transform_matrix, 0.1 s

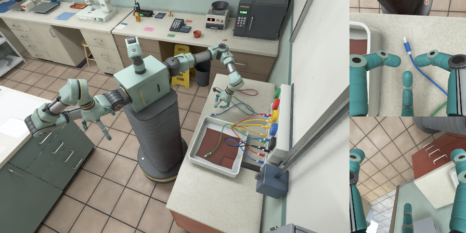R 218 -344 441, 0 0 -100, 57 82 0, 142, tips 0 -82 147, 71 41 147, -71 41 147. L 325 374 100, -25 -32 -91, -88 47 7, 26, tips 0 21 133, 18 -11 132, -18 -10 132. Base. Camera 852 -349 1132, -51 33 -79, 63 77 -8
right matrix: -0.820 0.572 0.002 0.218 0.572 0.820 0.002 -0.344 0.000 0.003 -1.000 0.441; gripper: 0.142; thumb: 0.000 -0.082 0.147; index: 0.071 0.041 0.147; middle: -0.071 0.041 0.147
left matrix: -0.406 -0.880 -0.246 0.325 -0.823 0.469 -0.321 0.374 0.398 0.072 -0.915 0.100; gripper: 0.026; thumb: 0.000 0.021 0.133; index: 0.018 -0.011 0.132; middle: -0.018 -0.010 0.132
base: 0.000 0.000 0.000

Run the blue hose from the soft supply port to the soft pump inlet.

left matrix: 0.066 -0.959 -0.277 0.324 -0.927 0.044 -0.373 0.369 0.369 0.281 -0.886 0.087; thumb: 0.000 0.021 0.132; middle: -0.018 -0.011 0.132
